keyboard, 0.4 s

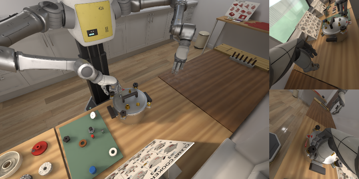R -128 541 516, -1 100 0, 92 1 39, 29, tips 15 27 134, 27 73 135, 6 72 135, -11 44 62. L 268 471 655, 0 100 0, 30 0 96, 32, tips 15 -27 135, 26 -74 136, 7 -75 136, -11 -43 71. Base. Camera 703, 1 71 71, 100 -2 0

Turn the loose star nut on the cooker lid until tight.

R> z13 thumb -1 -7 0 index -1 6 1 middle 1 8 0 ring 0 -1 6 L> x1
